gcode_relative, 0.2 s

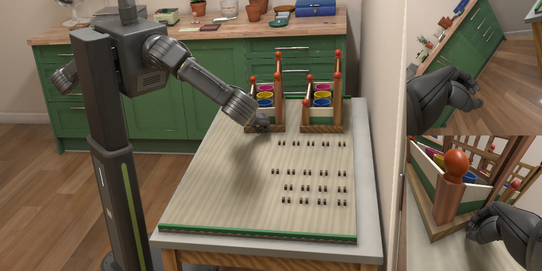R 458 -182 35, 22 28 -94, 97 -17 18, 6, tips 13 30 105, 20 50 106, 5 48 105, -8 34 55, -18 33 50. L 240 494 140, -1 3 -100, -90 -43 -1, 16, tips 12 -25 105, 20 -53 106, 5 -54 105, -8 -34 56, -18 -33 50. Base. Camera -662 -1671 910, 45 79 -43, 84 -54 -10

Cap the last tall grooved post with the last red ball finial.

T1 G91 G1 X-8.7 Y-14.1 Z6.8 A0.0 B0.0 C0.0 S34.7
T1 M100 (thumb) -0.1 -11.1 0.0
T1 M100 (index) -0.8 12.5 -4.0
T1 M100 (middle) 0.0 11.9 -0.1
T2 G91 G1 X0.2 Y0.3 Z-0.2 A0.0 B0.0 C0.0 S15.5
